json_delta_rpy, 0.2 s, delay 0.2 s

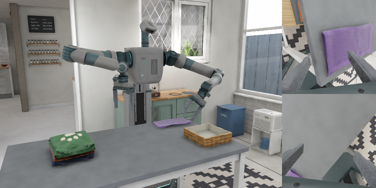R 429 -345 162, 0 0 -100, -89 -45 0, 128. L 439 160 41, -2 -61 -79, -2 -79 61, 96. Base. Camera 1744 -844 517, -89 42 -19, 43 90 -1

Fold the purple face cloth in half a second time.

{"left": {"position": {"x": -0.3, "y": 0.5, "z": -10.0}, "rotation": {"roll": -0.8, "pitch": 0.1, "yaw": 0.4}}}
